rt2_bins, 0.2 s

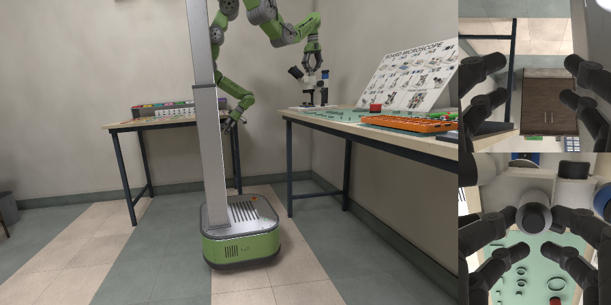R 533 96 1055, 0 1 -100, 100 -1 0, 25, tips 19 -21 147, 18 21 147, -18 13 145, -18 -13 145. L -12 205 732, -67 8 -74, -11 -99 0, 50, tips 18 33 147, 18 -33 147, -18 -33 147, -18 33 147. Base. Camera -150 -1167 943, 11 96 -26, 99 -14 -8

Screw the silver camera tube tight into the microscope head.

0 128 128 128 128 128 129 234 128 128 128 128 129 129 128 128 128 128 128 128 128 128 128 128 128 128 153 128 128 128 128 128 128 128 128 128 128 128 128 128 128 128
